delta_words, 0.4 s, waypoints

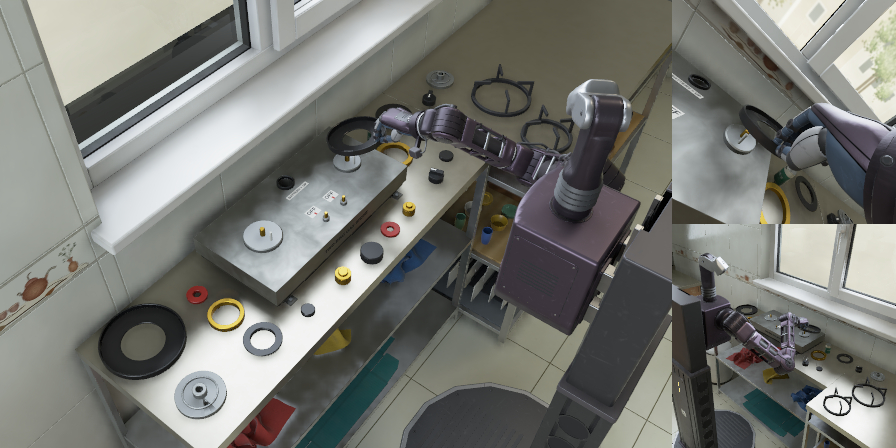R 107 1083 1249, -31 91 27, -70 -41 59, 0, tips 11 38 101, 20 46 105, 5 46 106, -9 36 47, -18 35 43. Base. Camera 1232, 0 74 67, 100 0 0

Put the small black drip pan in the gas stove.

R left 32 down 24 near 22 ccw 2t508530480i494476485m498475480r500499500l500500500 B500500500
